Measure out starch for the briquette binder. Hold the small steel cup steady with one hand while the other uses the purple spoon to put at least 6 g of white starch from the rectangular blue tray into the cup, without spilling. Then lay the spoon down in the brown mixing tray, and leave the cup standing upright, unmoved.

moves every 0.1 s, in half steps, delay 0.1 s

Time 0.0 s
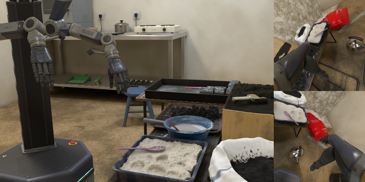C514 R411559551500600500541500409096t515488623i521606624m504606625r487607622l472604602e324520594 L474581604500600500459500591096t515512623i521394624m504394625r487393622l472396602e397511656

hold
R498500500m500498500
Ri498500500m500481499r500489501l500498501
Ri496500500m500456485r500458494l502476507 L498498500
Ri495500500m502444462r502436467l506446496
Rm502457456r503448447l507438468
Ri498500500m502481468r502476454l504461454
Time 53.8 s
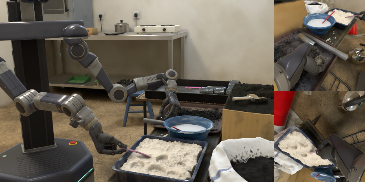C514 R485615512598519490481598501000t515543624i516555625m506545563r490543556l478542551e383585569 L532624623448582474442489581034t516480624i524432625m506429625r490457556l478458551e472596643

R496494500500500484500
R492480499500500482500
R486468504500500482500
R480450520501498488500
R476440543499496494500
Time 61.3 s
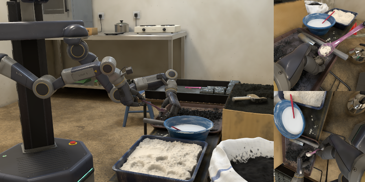C514 R505595597573539556488588454000t515542624i516555625m506545563r490543556l478542551e397573590 L532624623448582474442489581034t515480624i524432625m506429625r490457556l478458551e472596643

hold
R502496504492498503500
R505494510483496506500
R505492513478494504500
R505494511478492502500
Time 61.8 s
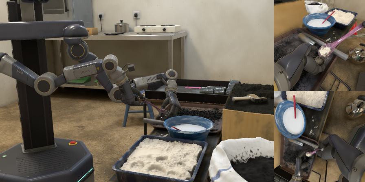C514 R506594598571546554486584447000t515542624i516555625m506545563r490543556l478542551e398570590 L532624623448582474442489581034t515480624i524432625m506429625r490457556l478458551e472596643

R507494511480492502500
R507492511480492500500
R507490509480490498500
R507490509480488498500
R507488509478486498500t506528486
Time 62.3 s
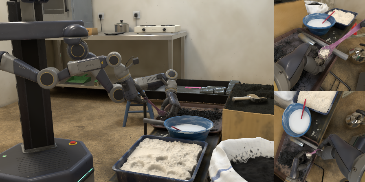C514 R509593600566557550491572431000t515542624i516555625m506545563r490543556l478542551e401564592 L532624623448582474442489581034t515480624i524432625m506429625r490457556l478458551e472596643

R507488511475484497500
R509488509475484495500
R509490507477482494500
R507492507479482492500
R505494508481482490500
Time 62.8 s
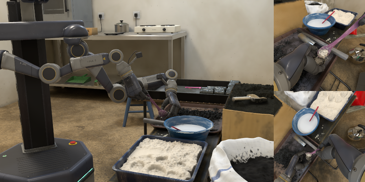C514 R511591602560565546505555416000t516542624i516555625m506545563r490543556l478542551e402559594 L532624623448582474442489581034t515480624i524432625m506429625r490457556l478458551e472596643

R503496508483482490500
R503496506485482492500
R503496506485482492500
R503496506485482490500
R501498506487482489500
